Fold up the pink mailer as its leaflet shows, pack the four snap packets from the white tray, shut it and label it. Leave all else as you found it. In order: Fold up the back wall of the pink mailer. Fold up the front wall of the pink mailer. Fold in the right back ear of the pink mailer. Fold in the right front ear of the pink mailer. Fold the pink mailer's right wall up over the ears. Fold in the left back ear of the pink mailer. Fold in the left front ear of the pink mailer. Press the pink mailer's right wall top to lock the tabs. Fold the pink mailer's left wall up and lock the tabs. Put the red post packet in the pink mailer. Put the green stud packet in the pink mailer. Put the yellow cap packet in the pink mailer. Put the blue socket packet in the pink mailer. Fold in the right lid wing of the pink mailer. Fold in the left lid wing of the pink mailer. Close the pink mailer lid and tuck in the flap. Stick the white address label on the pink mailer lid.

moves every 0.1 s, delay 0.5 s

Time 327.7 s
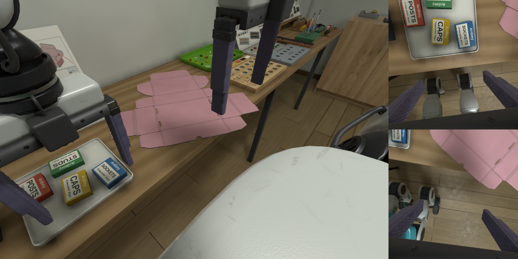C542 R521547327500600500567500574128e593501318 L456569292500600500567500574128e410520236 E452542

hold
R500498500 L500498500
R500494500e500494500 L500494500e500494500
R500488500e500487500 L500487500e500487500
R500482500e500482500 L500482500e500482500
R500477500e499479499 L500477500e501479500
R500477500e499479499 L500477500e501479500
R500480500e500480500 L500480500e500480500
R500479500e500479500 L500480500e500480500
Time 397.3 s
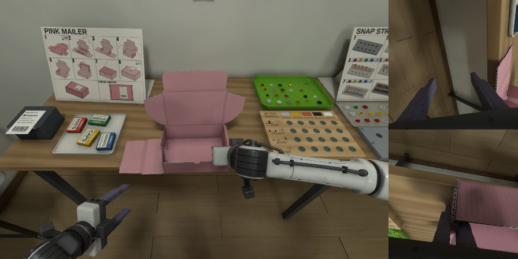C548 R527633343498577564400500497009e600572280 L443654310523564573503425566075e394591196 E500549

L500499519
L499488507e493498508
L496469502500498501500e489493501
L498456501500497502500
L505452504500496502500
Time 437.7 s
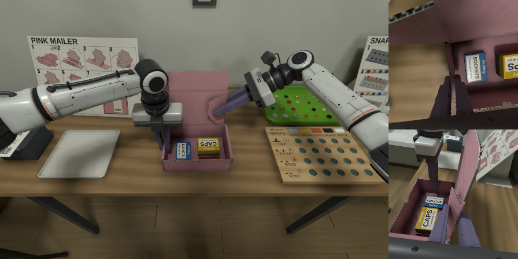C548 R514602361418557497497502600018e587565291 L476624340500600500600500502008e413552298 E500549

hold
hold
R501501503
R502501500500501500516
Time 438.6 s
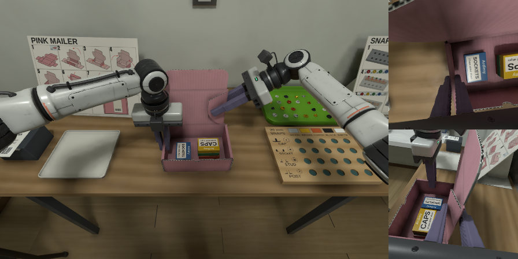C548 R514602362418558497498502600034e588565291 L476624340500600501600500502008e413552298 E500549

R527503485500500497526 L500496500500500500517
R514511480501500485500 L500485500
R502518477501499472500 L499473500499499499500
R495521474501499466500e506482505 L494465501496495494500
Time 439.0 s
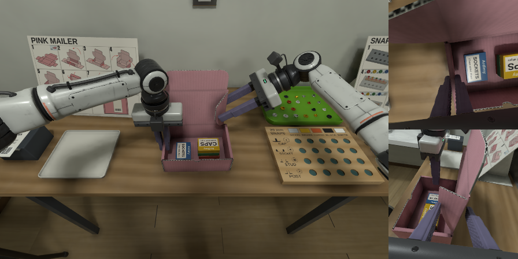C549 R523602358418558497498502600054e596566286 L476624339500600500600500501011e413552297 E500549

R495521476502499467500 L489464502493490488518
R497524484501500478500 L483470504490486483500
R497527491500500490500 L481476504487483479500
R498527496 L480479505486482478500
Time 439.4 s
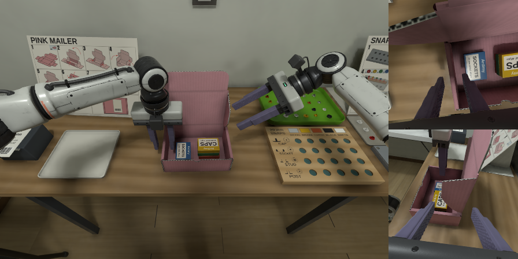C549 R532605351428570498499501600080e604565281 L476619339500600500600500502039e412549298 E500549

R500522499 L479479506486482478500e476504484
R501514499500500499500 L479478506486481478500
L481478509486481477500
L487478512486482477500
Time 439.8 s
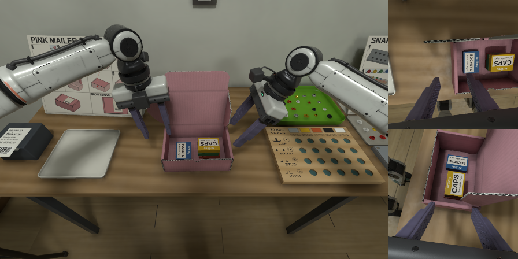C548 R531615343461592500499500600080e603561284 L470604340521597490596481519057e402548293 E500549

L494478514486482478500
L504479518486481478500
L513479522486481478500
L519479525486482478500
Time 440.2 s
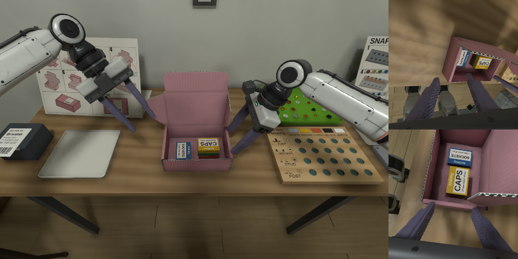C548 R530619343461592499499500600080e602563284 L461595343556581482576459551057e393551287 E500549

L520479525486483478500
L516483521489485482500
L511488517492488487500
L505494510496493493500
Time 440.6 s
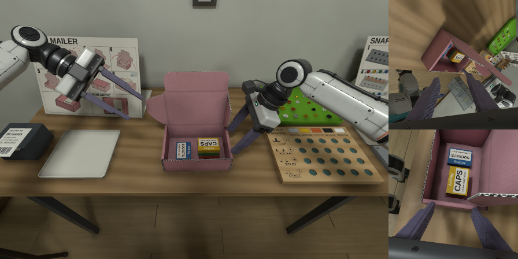C548 R530619343461592499498500600080e602563284 L460584350584553488541452578057e392556284 E500549

L502499504498498497500
hold
hold
hold
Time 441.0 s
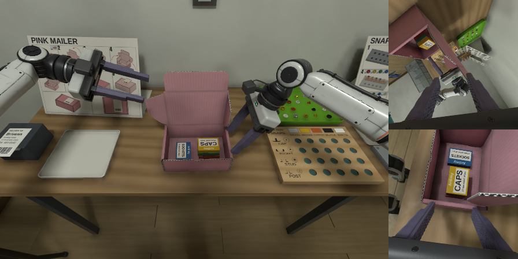C548 R530619342461592499498500600080e602563284 L468576359597525502508461592057e393563283 E500549

hold
hold
L501502502
hold
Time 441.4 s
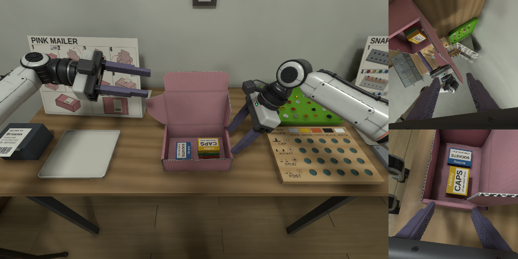C548 R530619343461592499498500600080e602563284 L468575360598521505503464593057e393563283 E500549

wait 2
L521505503e505500504
L543509505
L550510504
L543509503502501500500
L526506502513503501500
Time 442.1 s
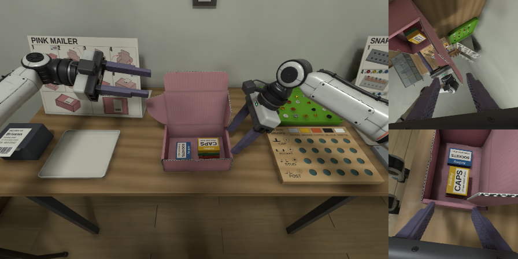C548 R530619343461592499498500600080e602563284 L469575360598521505503464593057e393564283 E500549

L509504503524504502500
L501504503529505502500
L501504502529506501500
L502505502529507501500e504503501
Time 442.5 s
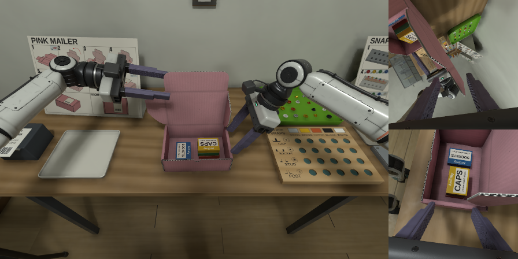C548 R530619343461592499498500600080e602563284 L488578361598520504504462593057e401566286 E500549

L501504502529507502500
L500503500526506502500
L501502497523505501500
L501503496522504501500
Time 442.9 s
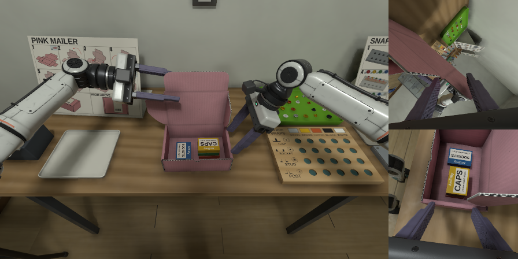C548 R530619343461592499498500600080e602563284 L490580362598521505511429570057e403569286 E500549

L501503495523504502500
L500506494528506502500
L500509493533507502500
L500514493532506502500e497510491
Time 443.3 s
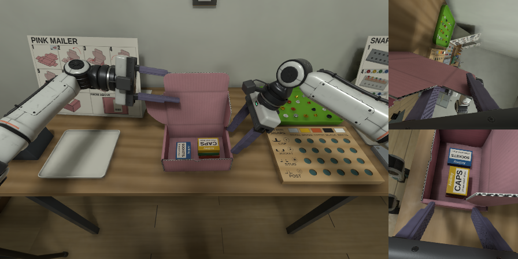C548 R530619343461592499498500600080e602563284 L491580361598520504518408535057e404570286 E500549

L500519494527506502500
L500523496519505501500
L500525498512503501500
L500526500
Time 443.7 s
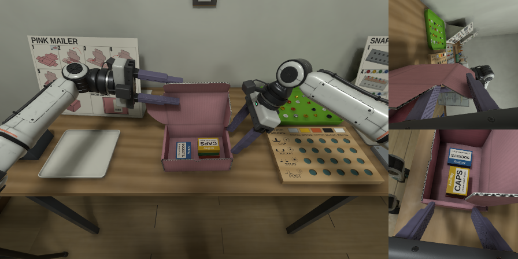C548 R530619343461592499499500600080e602563284 L490581357598521505521402494057e402574283 E500549

L500525502499501501500
L500521503496500500500
L500516504495499500500
L500513503496499501500
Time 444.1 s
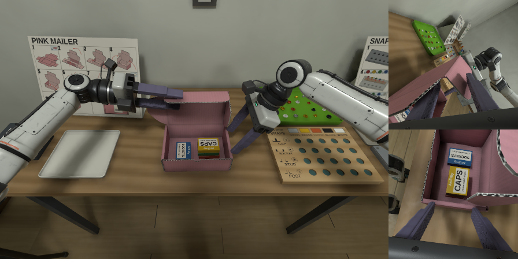C548 R530619343461592499499500600080e602563284 L490588354598520505521409463057e402579280 E500549

L498508502
L486500501
L471493500
L454484498e475487493
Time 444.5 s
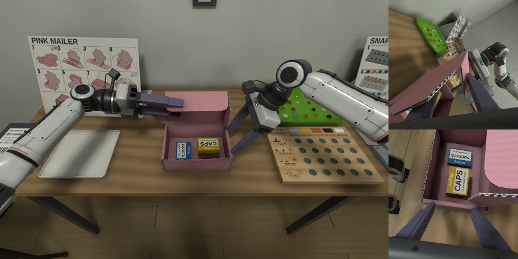C548 R530619343461592499499500600080e602563284 L490595355598519505520408466058e405580280 E500549

L444480499500500501500e471482492
L446483507507500505500
L454489516515501509460
L463497524523502513460
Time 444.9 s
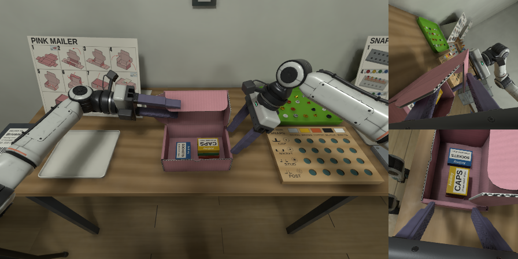C548 R530619343461592499499500600080e602563284 L485593354598520505520408466058e402579278 E500549

L470504529528502515460
L482510526529505516500
L493515519529509516460
L503519512528512516478
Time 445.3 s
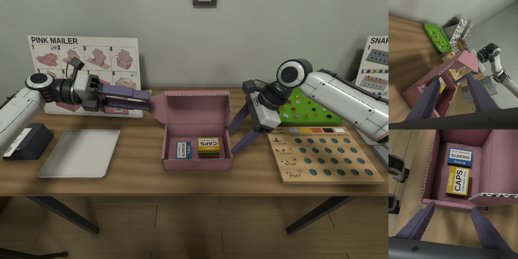C548 R530619343461592499499500600080e602563284 L462586357596527507527414456057e393571277 E500549

L508522508527513516500
L512522507527514516500
L516521506524514514500e505501503
L523519503514512508500
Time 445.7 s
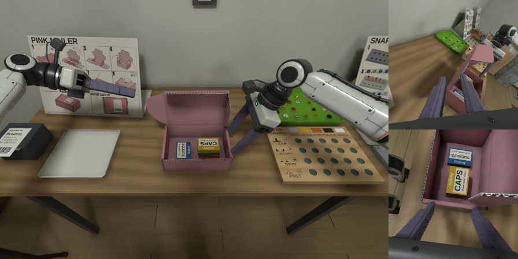C548 R530619343461592499499500600080e602563284 L454589367589543515537449422017e395566282 E500549

L527515501505509503500
L519510500
hold
L500502501499500500500
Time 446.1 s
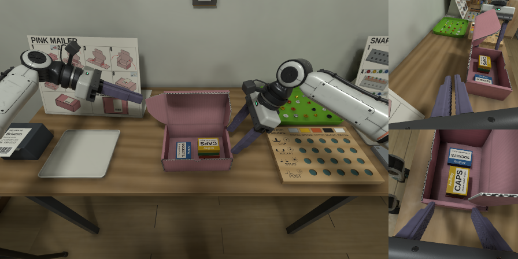C548 R530619343461592499499500600080e602563284 L459598369581556516525492403007e397567284 E500549

hold
hold
R501514499 L498500494500505500523
L497500486501509500540
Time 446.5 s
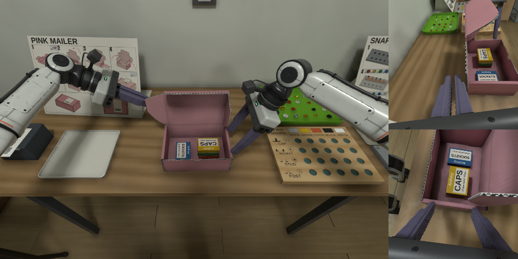C548 R530619343461592499499500600080e602563284 L466602369581557512517497401007e402567287 E500549

L502500485500510500540
L509501485500509500540
L519500486500506500540
L526500487499502500513
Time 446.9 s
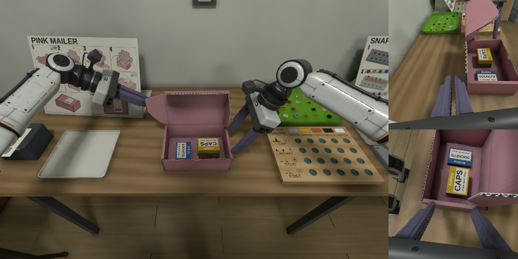C548 R530619343461592499499500600080e602563284 L466602368581557509514497401007e402567287 E500549

L531501490
L533502494500500499485
L532501499e509503504
R500514499 L530503505499500500480
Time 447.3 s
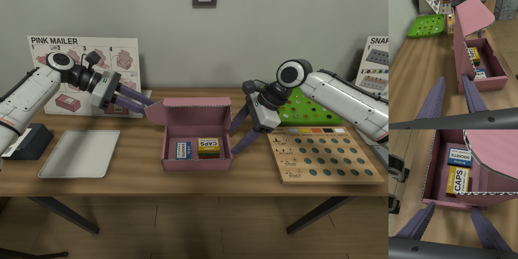C548 R531619342461592499499500600080e603563284 L469602361582558500502498400047e403568287 E500549

L524502511
L518502512500500500484
L510501510
L506502506500499499515
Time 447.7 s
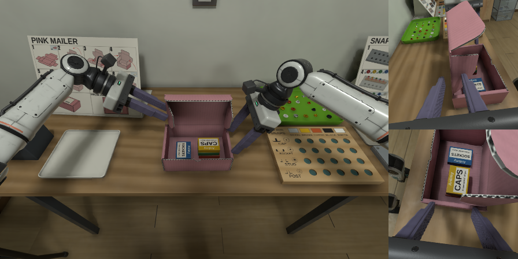C548 R530619343461592499498500600080e602563284 L482602358582557500501498400033e405570287 E500549

hold
hold
R500514499
hold
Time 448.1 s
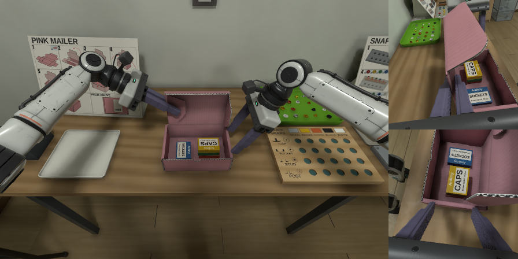C548 R531619343462592500499500600080e603563284 L488602361581558498500497400008e411568291 E500549

L500501502500499500500
L498501501500499500517
L491501496
L483501492500500500512
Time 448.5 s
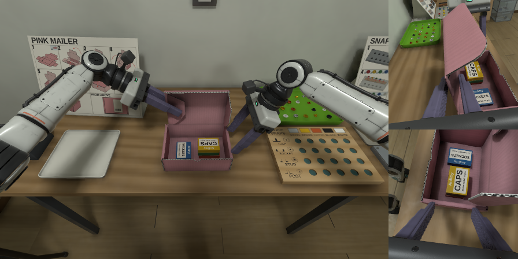C548 R530619343461592500499500600080e602563284 L489602361582557499500497400024e412569291 E500549

L472499493
L466497495
L465494496
L469488497
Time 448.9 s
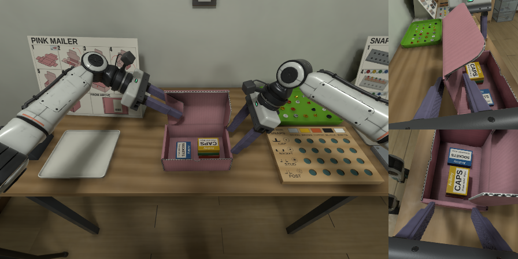C548 R530619343461592500499500600080e602563284 L488602360582557500501498400041e409570290 E500549

L475471502500496497500e480490492
L481453508501491494507e478489490
L490444512502489492500e482490491
L501443514502489491500e489491495
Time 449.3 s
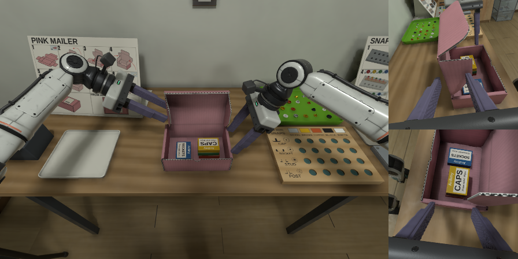C548 R530619343461592500499500600080e602563284 L474600357582557500501498400053e401569285 E500549

L522457515502491493500
L542474515501494495500
L554491513
L556501512
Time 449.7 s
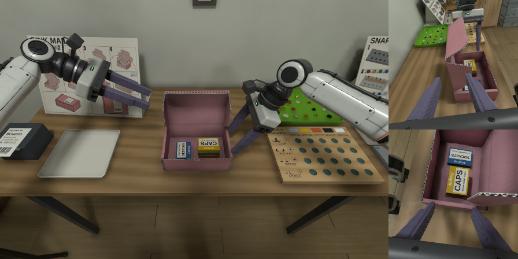C548 R531619343461592500499500600080e603563284 L466581360585551511513500401053e393565281 E500549

L548504510
L536503507
L519503504
hold
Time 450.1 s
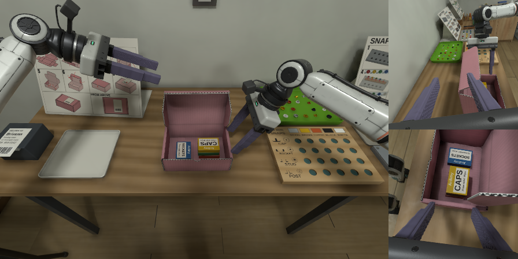C548 R530619343461592500499500600080e602563284 L481568365588544520522500402060e398564286 E500549

hold
hold
hold
hold
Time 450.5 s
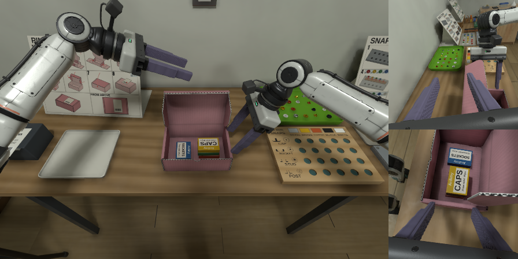C548 R530619343461592500499500600080e602563284 L497569367588544519522500402060e407564291 E500549

hold
L500502503
hold
L500501502
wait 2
L500508493
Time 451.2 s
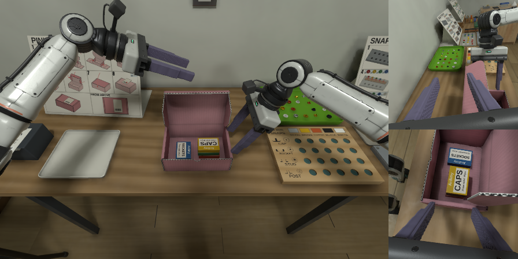C548 R530619343461592500499500600080e602563284 L497569368588544520522500402060e407565291 E500549

L501514486e489508490
L501513488500501500500e490506491
L500509490
L501513479
L501517466500500500500
L500522461502500500500
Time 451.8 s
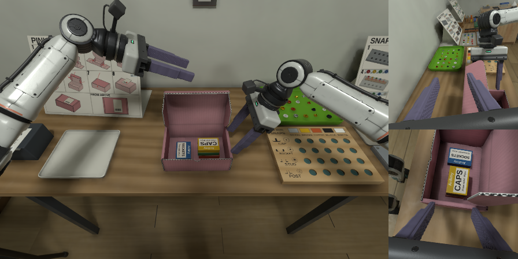C548 R530619343461592500499500600080e602563284 L497571365588544520522500402060e404567289 E500549

L500526462505500500500
L500531462507501500500
L501534463507501500500
L501536475505501501500
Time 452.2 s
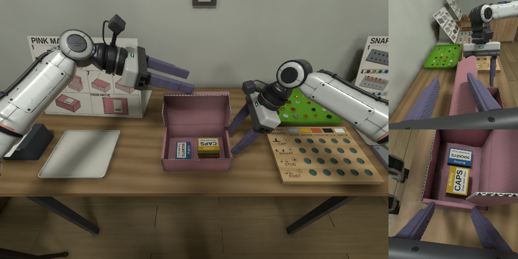C548 R530619343461592500499500600080e602563284 L497576356588544519521500402060e398571282 E500549

L500530490504501501500
L500525500503500500500
L500521505502500500500
L500519507502500501500
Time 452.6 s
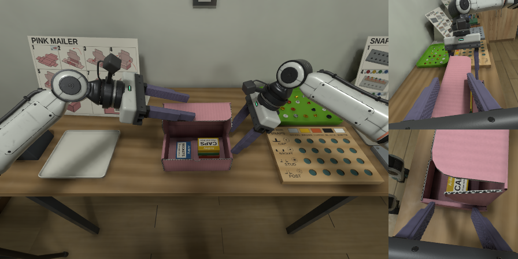C548 R530619343461592500499500600080e602563284 L497587339588541524522509403061e389579267 E500549

L500517509502500501500
L499516509
L499514510
L499513508501500501500
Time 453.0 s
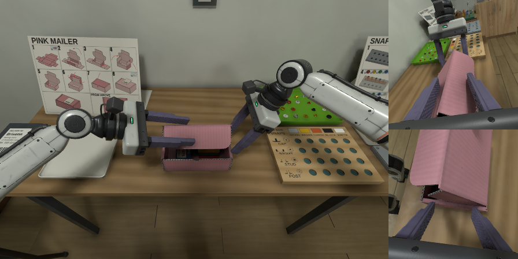C548 R530619343461592500499500600080e602563284 L497598334588539526522516404061e389583261 E500549

L500513507501500501497
L500511505e500500501
L500509502499499500509
L499509498
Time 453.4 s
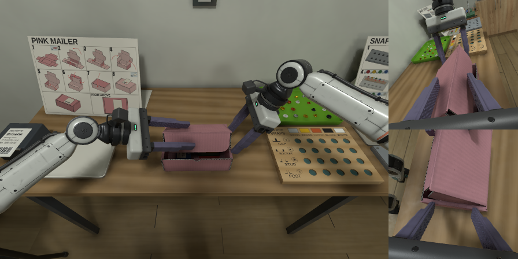C548 R530619343461592500499500600080e602563284 L498604337588539527521518404061e391585261 E500549

L499510495
L500510490
L500512484
L500514485
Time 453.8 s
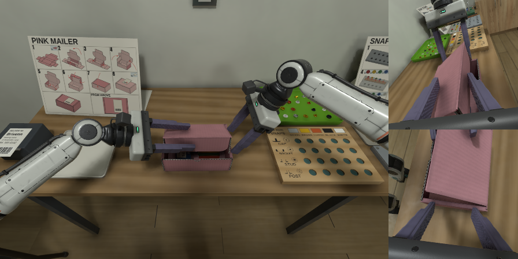C548 R531619343461592500499500600080e602563284 L498607338588539527521520404061e391586261 E500549

L500516490
L500515496
L500514499
L500512501
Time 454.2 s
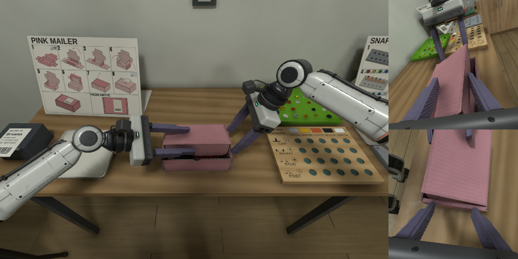C548 R530619343461592499498500600080e602563284 L497610334588539528522520405062e390587257 E500549

L500510501
L500508501
hold
hold
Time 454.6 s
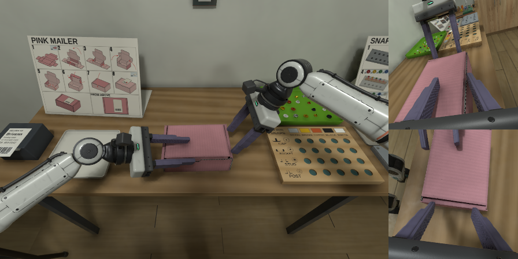C548 R530619343461592499498500600080e602563284 L497616331588539528522519404060e390589254 E500549

L497493499
L492479497
L474469496
L453472493498499500500
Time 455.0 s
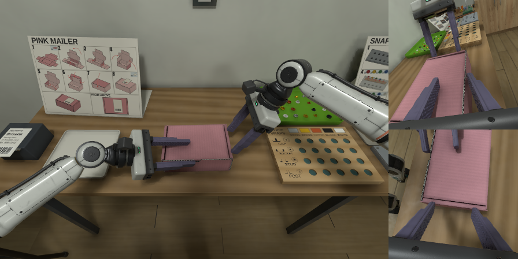C548 R530619343461592499498500600080e602563284 L498617331588538528522520405060e391589254 E500549

L442480492494496496500
L439487493489492491464
L438491495484488488500e475473462
L436494496482486486500e479472464
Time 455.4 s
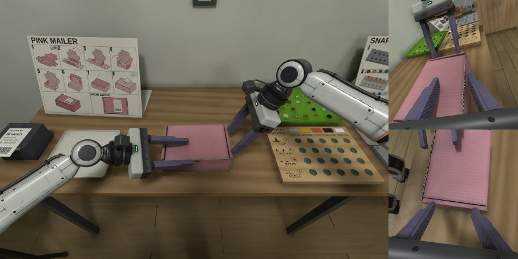C548 R530619343461592499498500600080e602563284 L495611329588539528522519404060e385584252 E500549

L436495497481485485500
L436495497481485485500e493487466
L436495498481485485500e502502465
L435497497480485485500e509514466
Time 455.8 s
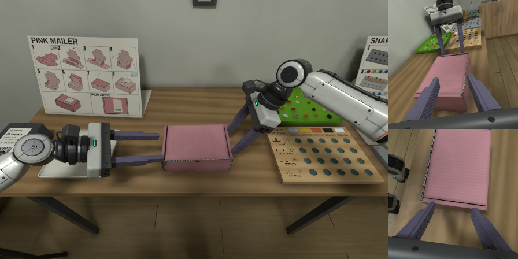C548 R530619343461592499498500600080e602563284 L469603326588536531532505405060e372572237 E500549

L434497497480484485500e511515471
L434498497480484485500e508509478
L434497497481484485500e507508485
L433497497481484485500e504504490
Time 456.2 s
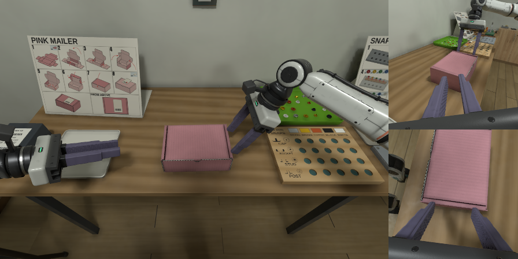C548 R530619343461592499498500600080e602563284 L441601324586528542549471418024e368566222 E500549

L433498496480485485500e502501495
L434499496480485485500e499497500
L435502498480484485500e498497505
L436508499480483484500e495495509
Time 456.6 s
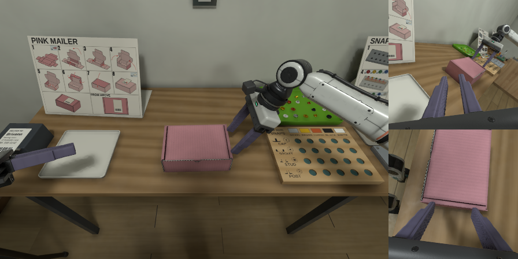C548 R530619343461592499498500600080e602563284 L413599322581524554556438444024e371571212 E500549

L441517502478482483500e496498514
L447526505477481483500
L450531507476481483500
L452533507477481483500
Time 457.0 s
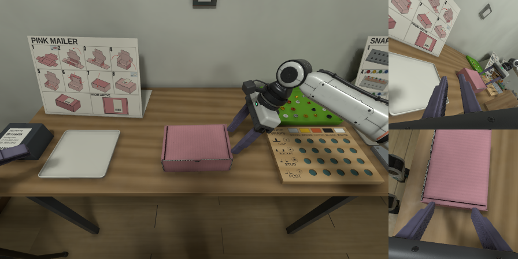C548 R530619343461592499498500600080e602563284 L384598320572525565548415478024e371570212 E500549

L460528506481484486500
L470522504485488490500
L483513503491493495500
L494506502
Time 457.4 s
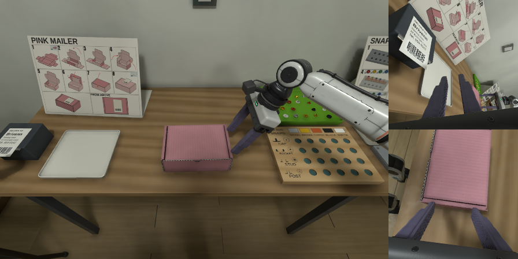C548 R530619343461592499498500600080e602563284 L360606321561531573526405519024e369568220 E500549

hold
hold
L508502512
L515504523
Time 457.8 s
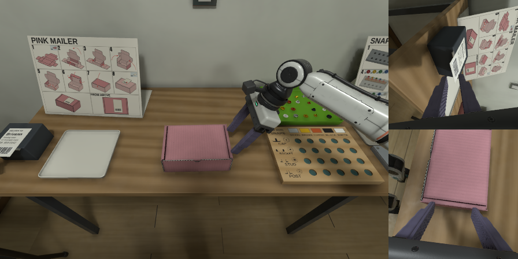C548 R530619343461592499498500600080e602563284 L344616322552539576501411546024e368567231 E500549

L514504522
L509502516
L505497509500501500500
L502493503500501500476
